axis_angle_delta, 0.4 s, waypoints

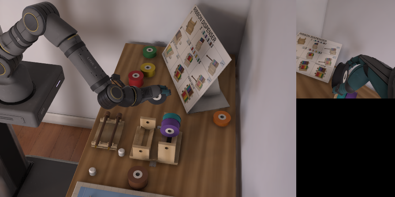R 595 18 203, 12 60 -79, 92 22 31, 62, tips 12 3 105, 18 77 105, 3 78 105. Base. Camera 724 -825 1024, -13 70 -70, 98 18 0

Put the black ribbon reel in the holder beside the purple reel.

position: 6.1 -7.2 -4.2; rotation: 0.57 0.55 -0.61 17.4; gripper: 4.7; thumb: 0.4 4.4 -1.1; index: -0.1 -3.1 -0.4; middle: 0.0 -1.4 -0.2
base: 0.0 0.0 0.0
